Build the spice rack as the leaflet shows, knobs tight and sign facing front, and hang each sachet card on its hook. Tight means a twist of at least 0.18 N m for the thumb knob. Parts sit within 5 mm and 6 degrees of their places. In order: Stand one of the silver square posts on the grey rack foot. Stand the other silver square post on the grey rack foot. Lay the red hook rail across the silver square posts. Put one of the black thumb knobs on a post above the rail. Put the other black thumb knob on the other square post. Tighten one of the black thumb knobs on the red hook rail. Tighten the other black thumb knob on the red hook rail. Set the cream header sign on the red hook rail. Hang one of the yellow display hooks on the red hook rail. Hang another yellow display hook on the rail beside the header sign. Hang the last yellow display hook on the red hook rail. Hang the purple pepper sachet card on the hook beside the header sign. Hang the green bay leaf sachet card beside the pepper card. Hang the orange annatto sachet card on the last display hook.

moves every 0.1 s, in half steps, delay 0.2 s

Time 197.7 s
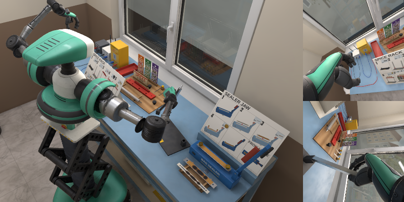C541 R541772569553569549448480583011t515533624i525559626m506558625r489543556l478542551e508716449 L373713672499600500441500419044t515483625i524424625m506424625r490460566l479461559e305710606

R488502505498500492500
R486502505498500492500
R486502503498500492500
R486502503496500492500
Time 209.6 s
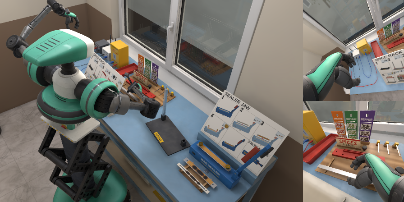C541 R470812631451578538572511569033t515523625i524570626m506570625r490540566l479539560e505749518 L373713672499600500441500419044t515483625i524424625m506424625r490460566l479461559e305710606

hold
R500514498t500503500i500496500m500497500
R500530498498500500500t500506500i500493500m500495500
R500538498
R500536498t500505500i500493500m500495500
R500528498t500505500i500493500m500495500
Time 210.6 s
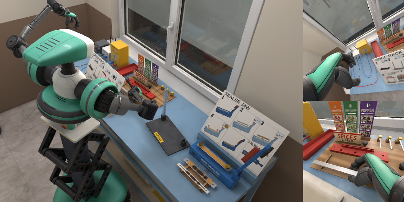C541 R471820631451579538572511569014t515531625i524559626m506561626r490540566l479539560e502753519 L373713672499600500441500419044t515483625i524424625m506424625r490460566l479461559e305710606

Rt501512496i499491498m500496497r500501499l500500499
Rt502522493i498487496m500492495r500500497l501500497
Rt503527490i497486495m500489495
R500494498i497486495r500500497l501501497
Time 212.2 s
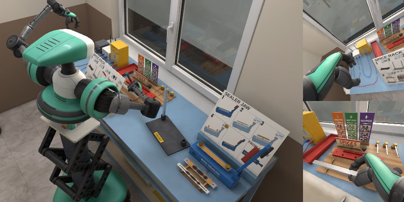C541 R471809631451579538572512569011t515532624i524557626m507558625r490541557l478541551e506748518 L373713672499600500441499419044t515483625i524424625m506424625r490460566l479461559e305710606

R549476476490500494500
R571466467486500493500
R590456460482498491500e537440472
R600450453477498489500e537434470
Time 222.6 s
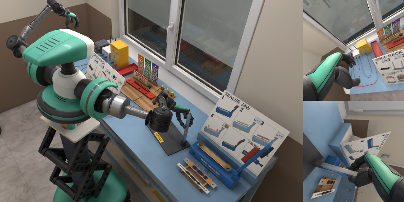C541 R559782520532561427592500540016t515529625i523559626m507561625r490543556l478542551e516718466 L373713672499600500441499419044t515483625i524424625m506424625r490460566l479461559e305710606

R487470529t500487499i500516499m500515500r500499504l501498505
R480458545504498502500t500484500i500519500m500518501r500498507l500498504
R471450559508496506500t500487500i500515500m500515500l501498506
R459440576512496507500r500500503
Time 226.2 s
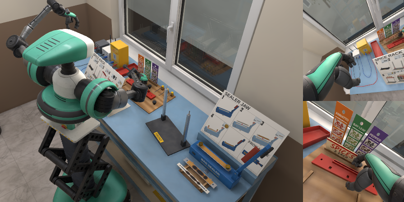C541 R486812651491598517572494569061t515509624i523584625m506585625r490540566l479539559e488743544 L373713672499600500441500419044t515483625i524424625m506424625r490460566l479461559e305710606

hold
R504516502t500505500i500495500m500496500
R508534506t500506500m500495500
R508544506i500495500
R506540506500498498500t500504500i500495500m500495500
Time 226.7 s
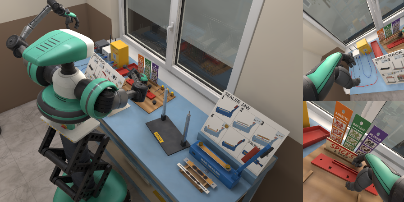C541 R487814651491598517572495569057t515511624i523582625m506583625r490540566l479539559e486744545 L373713672499600500441500419044t515483625i524424625m506424625r490460566l479461559e305710606

R504532502t500504500i500495500m500495500
R500520500500500500500i500495500m500495500
Ri500499500m500499500
Rt501511499i500495500m500497499r500500498l500501499
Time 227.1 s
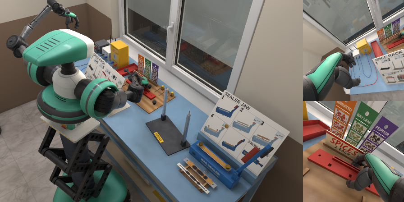C541 R488821653491598517571494570048t515515624i524577625m506578625r490540566l479539559e482746546 L373713672499600500441500419044t515483625i524424625m506424625r490460566l479461559e305710606

Rt502520497i499492499m500493498r500500497l501500497
Rt502522496i499489499m499491498
R502494500t502522496i499488498m499489498r500500497l501501497
R502484500i499487498r500500497l501501497
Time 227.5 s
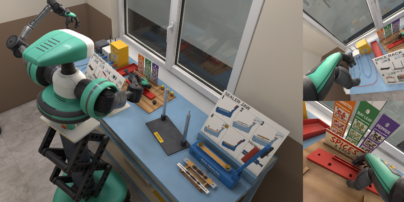C541 R488822652491598517572495570046t515517624i524577625m507577625r490540564l479539558e482747546 L373713672499600500441500419044t515483625i524424625m506424625r490460566l479461559e305710606

R500468502
R500454502i499488498r500500497l500500498
R500448500
R500454500t501523495r500501497l500500498e522478497
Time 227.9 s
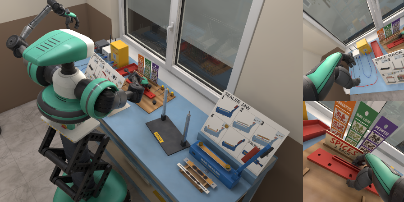C541 R488818652491598517572495570045t515517624i524576625m506576625r490540561l479540554e485745545 L373713672499600500441499419044t515483625i524424625m506424625r490460566l479461559e305710606

R500472500
R500488500
Rm500490497r500501498l500501499
hold
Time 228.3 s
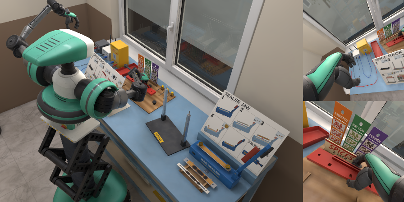C541 R488811652491598517572494570045t514517624i524576625m506576625r490541558l479540552e488742545 L373713672499600500441500419044t515483625i524424625m506424625r490460566l479461559e305710606

R502496498
R508490490t502522495r500502499l500501499
R515478479500502500500
R530460463
R544444448500504500500
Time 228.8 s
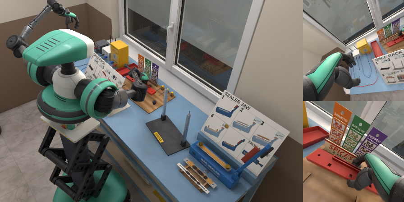C541 R489810651491598517572495569045t514517624i524576625m506576625r490542556l478541551e491742543 L373713672499600500441499419044t515483625i524424625m506424625r490460566l479461559e305710606

R557430431500506502500e579468430
R562422421500506502500e578462420
R566416417500506502500e570460415
R566416417500506502500e560462413
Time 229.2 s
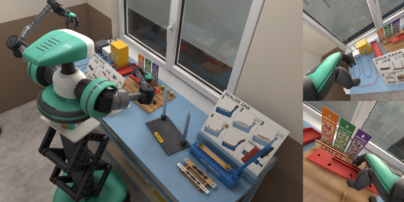C541 R498798640491598518574494567045t514517624i524576625m506576625r490543556l478542551e505736529 L373713672499600500441499419044t515483625i524424625m506424625r490460566l479461559e305710606

R566416417500506502500e550460414
R566418415498506502500e542460414
R566414417498506502500e534458414
R566418417498506502500e526462415
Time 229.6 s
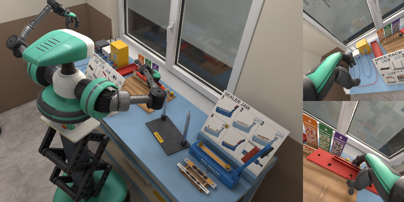C541 R511782623492598519577494563045t514517624i524576625m506576625r490543556l478542551e516728512 L373713672499600500441499419044t515483625i524424625m506424625r490460566l479461559e305709606

R568416417500506502500e520462415
R568416417500506502500
R566416417500506502500
R566414417500506502500
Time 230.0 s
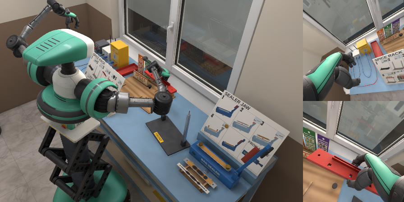C541 R525766606492598519580495560045t514517624i524576625m506576625r490543556l478542551e520721494 L373713672499600500441499419044t515483625i524424625m506424625r490460566l479461559e305710606

R566416415500508502500
R562420413500508502500
R552432408498506502500
R539446400500506500500
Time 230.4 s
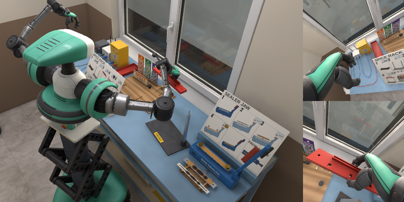C541 R539749589492598520583495556045t514517624i524576625m506576625r490543556l478542551e520716478 L373713672499600500441500419044t515483625i524424625m506424625r490460566l479461559e305710606

R523466389500506500500
R510484379500506502500
R500496380500506502500
R497504386500506502500
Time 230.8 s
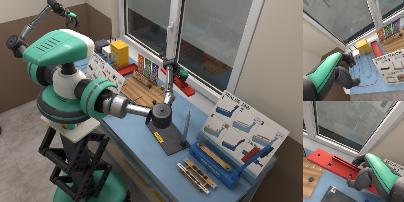C541 R546740568493598520585496552045t514517624i524576625m506576625r490543556l478542551e514712459 L373713672499600500441499419044t515483625i524424625m506424625r490460566l479461559e305710606

R496512410t503522496
R497516436498502500500
R499518468498502500500
R499516488e491506488
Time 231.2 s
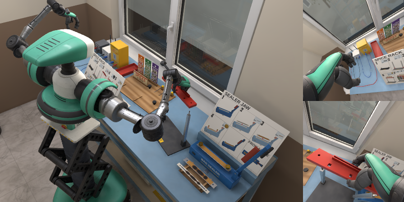C541 R545742548493597521587496549045t515517624i524576625m506576625r490543556l478542551e503709443 L373713672499600500441500419044t515483625i524424625m506424625r490460566l479461559e305710606

hold
hold
R500498498
hold
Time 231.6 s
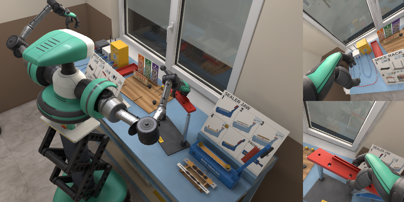C541 R545744545493598521588496548045t515517624i524576625m506576625r490543556l478542551e501710441 L373713672499600500441499419044t515483625i524424625m506424625r490460566l479461559e305710606

hold
hold
hold
R498500502
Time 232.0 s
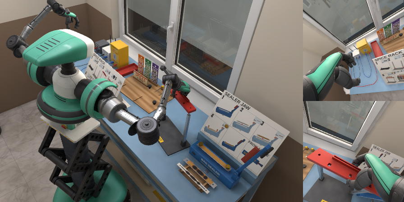C541 R545744545493598520588496548045t515517624i524576625m506576625r490543556l478542551e501710441 L373713672499600500441499419044t515483625i524424625m506424625r490460566l479461559e305710606

R498504502
R498508502
R498510502502500500500
R498510502
R498510500
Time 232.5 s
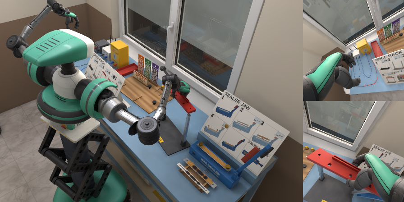C541 R545746545493597521588496548045t515517624i524576625m506576625r490543556l478542551e501710441 L373713672499600500441499419044t515483625i524424625m506424625r490460566l479461559e305710606

R498510500498500498500
R498510500
R498510500498500498500
R500508500496500498500
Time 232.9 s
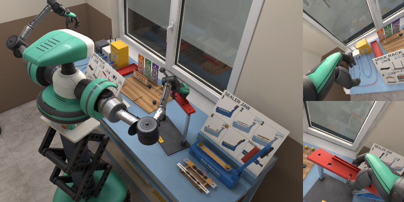C541 R545749545494598520588496548045t515517624i524576625m506576625r490543556l478542551e501710441 L373713672499600500441500419044t515483625i524424625m506424625r490460566l479461559e305710606

R500508500
R500510500
R500512500
R500510500t501522496
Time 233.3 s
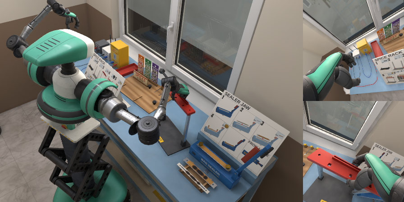C541 R545751545494598519587496548045t515517624i524576625m506576625r490543556l478542551e502710442 L373713672499600500441499419044t515483625i524424625m506424625r490460566l479461559e305710606

R500510500
R500510500
R500510500
R500508500
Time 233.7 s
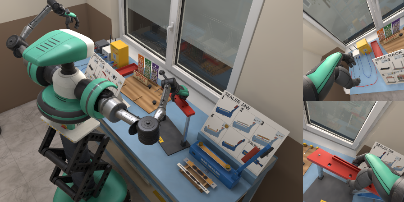C541 R545753545494598519587496548045t515517624i524576625m506576625r490543556l478542551e502710442 L373713672499600500441500419044t515483625i524424625m506424625r490460566l479461559e305710606

R498506498
R498504498
hold
R500502500
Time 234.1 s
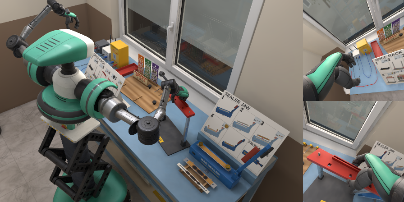C541 R545755545494598519588496548045t515517624i524576625m506576625r490543556l478542551e502710441 L373713672499600500441500419044t515483625i524424625m506424625r490460566l479461559e305710606

hold
Rt501518497i499490499m500493499
Rt500507499i500496499m500497499
R500500500t500499500i500501500m500501500
R500498500t500499500i500501500m500501500
R500496500t500498500i500502500m500502500
R500490500t500498500i500502500m500502500
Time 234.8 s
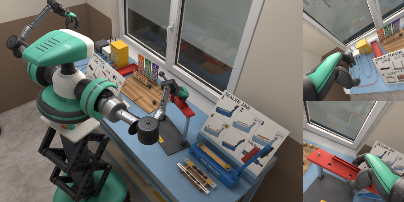C541 R545755545494598519588496548048t515514625i524578625m506578625r490543556l478542551e502710441 L373713672499600500441500419044t515483625i524424625m506424625r490460566l479461559e305710606

R500484500t500495500i500505500m500505500r500499501l500500501
R498474506r500498504l500499504
R495466514500498500500t500497500l501497504
R484462537500496498500r500498506l500499504
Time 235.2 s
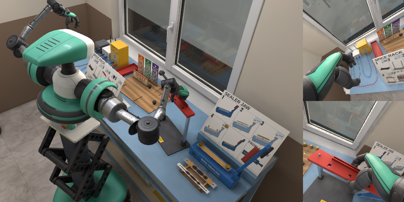C541 R545752546494598519588496548056t515511625i524582625m506582625r490542557l478541552e502710442 L373713672499600500441500419044t515483625i524424625m506424625r490460566l479461559e305710606

R473464561498494498500m500501500r500500504
R460472590496490498500r500500504l500500502
R453478608496488498500t500501500r500500503
R449482618496488498500l501500502
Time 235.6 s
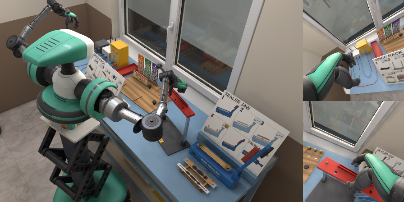C541 R540745557495598517585496552059t515510625i524583625m506583625r490541563l478540556e509711451 L373713672499600500441500419044t515483625i524424625m506424625r490460566l479461559e305710606

R448484621496488496500r500500502e548508622
R447490619496486496500r500500502l500500502e536502622
R449496612496486496500
R456522596496486498500
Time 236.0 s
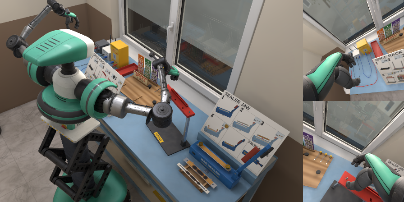C541 R529742581495599513580496560058t515510625i524583625m506583625r490541566l479540558e519713475 L373713672499600500441499419044t515483625i524424625m506424625r490460566l479461559e305710606

R466548578496488496500l501500501
R475582555496488496500
R482606539498488496500
R485622529498488496500e495538522
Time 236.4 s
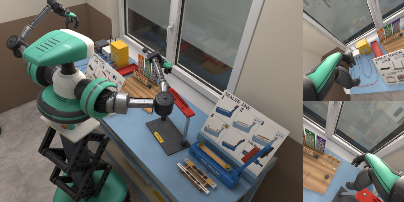C541 R521750598496600509574497567058t515510625i524583625m506583625r490541566l479540559e521716492 L373713672499600500441500419044t515483625i524424625m506424625r490460566l479461559e305710606

R487626527496488496500e495536522
R487626527496488496500e493536524
R487630527496488498500
R487628527498486498500
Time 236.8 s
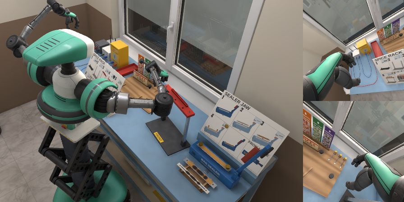C541 R518775604498600505568498573058t515510625i524583625m506583625r490541567l479540559e520724498 L373713672499600500441499419044t515483625i524424625m506424625r490460566l479461559e305710606

R487626525498486496500
R489616523498488496500
R491602520498490496500e482536535
R493576514498494498500
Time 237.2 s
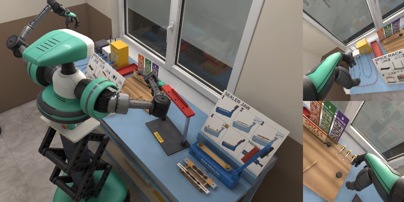C541 R516800610499600503561498579058t515510625i524583625m506583625r490541567l479540559e516734505 L373713672499600500441500419044t515483625i524424625m506424625r490460566l479461559e305710606

R496550508500496498500
R498526502
hold
R502500500500500500500
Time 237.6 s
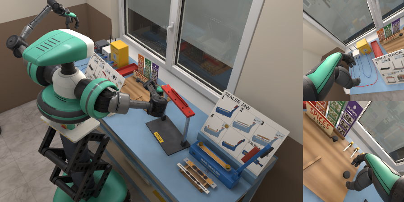C541 R514812612500600501558499581058t515510625i524583625m506583625r490541567l479540559e514738510 L373713672499600500441500419044t515483625i524424625m506424625r490460566l479461559e305710606

hold
R500498500
hold
hold
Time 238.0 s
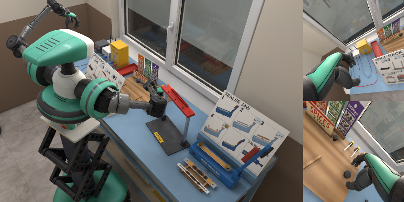C541 R514812612500600501558499581058t515510625i524583625m506583625r490541567l479540559e514738510 L373713672499600500441499419044t515483625i524424625m506424625r490460566l479461559e305710606

hold
R500512498t500505500i500495500m500495500
R500526498500498502500
R500534498i500495500m500495500
R500532498t500504500i500495500m500495500
R500524500t500504500i500495500m500495500
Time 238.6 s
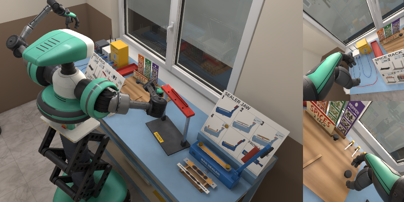C541 R514815612499600501558499582050t515514625i524579626m506579625r490541567l479540559e513740510 L373713672499600500441500419044t515483625i524424625m506424625r490460566l479461559e305710606

R500514500t500504500i500495500m500495500
R500506500t500504500i500495500m500495500
Rt500504500i500495500m500495500
Rt500505500i500494500m500495500
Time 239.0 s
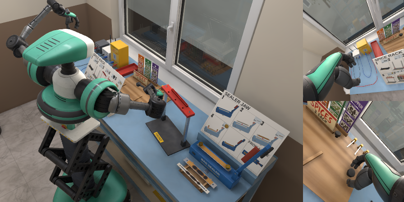C541 R514819612499600501557499582040t515518625i524573626m506574625r490541567l479540559e512741510 L373713672499600500441500419044t515483625i524424625m506424625r490460566l479461559e305710606

Rt500505500i500494500m500495500
Rt500505500i500494500m500495500
Rt500505500i500494500m500495500
Rt500502500i500496500m500495500
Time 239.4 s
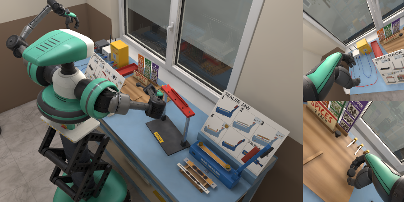C541 R514819612499600501557499582028t515524625i524566626m506567625r490541567l479540559e512741511 L373713672499600500441500419044t515483625i524424625m506424625r490460566l479461559e305710606

Rt500500499i500499499m500495500
Rt500504499i500497499m500499500
Rt501510498i499495499m500499499r500500498l500500499
R500492500t501516497i499493499m500497498r500500497l500500497
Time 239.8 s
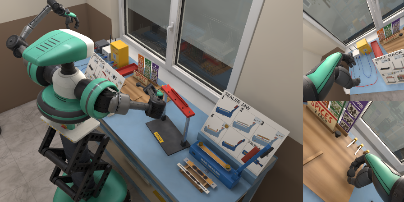C541 R514819612499600501557499582025t515523625i524564626m506563626r490541567l479540559e512741510 L373713672499600500441500419044t515483625i524424625m506424625r490460566l479461559e305710606

R500484500t502518496i498491498m499494497
R500470500t502516496r500500497
R500462500i498489497m500493497r499500497l500500498
R500458500l501501498
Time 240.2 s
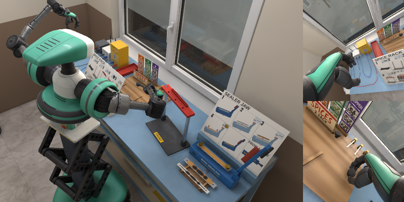C541 R514817612499600502557499582022t514527624i524564626m506564625r491541564l479540557e513740510 L373713672499600500441499419044t515483625i524424625m506424625r490460566l479461559e305710606

R500464500r500500497l501501498e508482496
R500478500l500501498e506486498
R500492500r500501497l500500498e502494500
Re500498502
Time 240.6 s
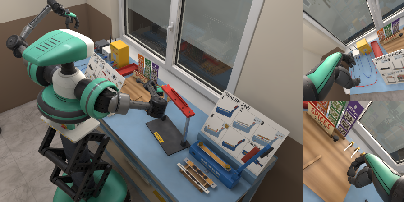C541 R514810612499600502557499582022t514526624i524563626m507563625r490541561l479541554e514737509 L373713672499600500441500419044t515483625i524424625m506424625r490460566l479461559e305710606

Rr500501497l500501498
hold
R500496500
R496486502r499501499l500500499
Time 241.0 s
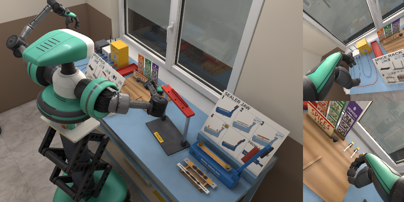C541 R514810612499600501557499582022t514526624i524563626m507563625r490541558l478541552e514737509 L373713672499600500441500419044t515483625i524424625m506424625r490460566l479461559e305710606

R492470504
R486444509
R483420515
R477396519
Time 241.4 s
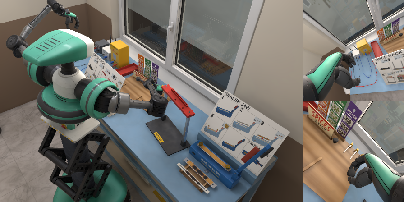C541 R513806612499600501557499582022t514526624i524563626m507563625r490542556l478542551e515735509 L373713672499600500441499419044t515483625i524424625m506424625r490460566l479461559e305710606

R473384521500500500500e507456518
R471378521e505452522
R469378521e501452526
R469378523e497454530
